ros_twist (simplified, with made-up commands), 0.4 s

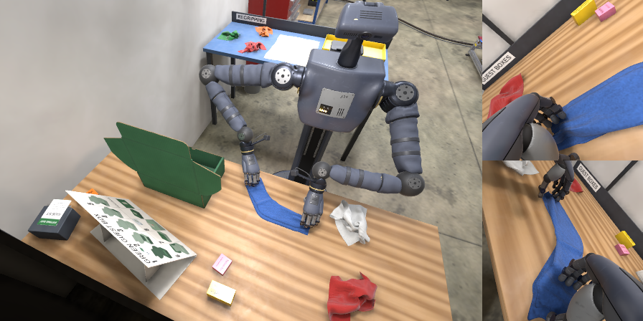R 328 -262 25, 0 0 -100, 83 56 0, 50, tips 15 14 124, 21 79 126, 4 79 126, -13 79 122, -28 81 109. L 455 3 28, 0 0 -100, -100 -3 0, 56, tips 15 -12 124, 21 -83 125, 4 -83 125, -13 -83 122, -28 -84 109. Base. Camera 1003 -134 962, -62 -18 -76, -30 95 2

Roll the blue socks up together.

right_twist: {linear: {x: -0.002, y: -0.003, z: 0.002}, angular: {x: 0.00, y: 0.00, z: 0.00}}
right_gripper: {position: 0.035}
right_thumb: {thumb_x: 0.001, thumb_y: -0.001, thumb_z: 0.000}
right_index: {index_x: 0.000, index_y: -0.001, index_z: 0.000}
right_middle: {middle_x: 0.000, middle_y: 0.004, middle_z: -0.001}
right_ring: {ring_x: 0.000, ring_y: 0.001, ring_z: 0.000}
right_little: {little_x: 0.000, little_y: -0.001, little_z: 0.000}
left_twist: {linear: {x: 0.008, y: 0.002, z: 0.067}, angular: {x: 0.00, y: 0.00, z: -0.40}}
left_gripper: {position: 0.056}
left_thumb: {thumb_x: 0.000, thumb_y: 0.000, thumb_z: 0.000}
left_index: {index_x: 0.000, index_y: 0.000, index_z: 0.000}
left_middle: {middle_x: 0.000, middle_y: 0.000, middle_z: 0.000}
left_ring: {ring_x: 0.000, ring_y: 0.000, ring_z: 0.000}
left_little: {little_x: 0.000, little_y: 0.000, little_z: 0.000}
cmd_vel: {linear: {x: 0.000, y: 0.000}, angular: {z: 0.000}}
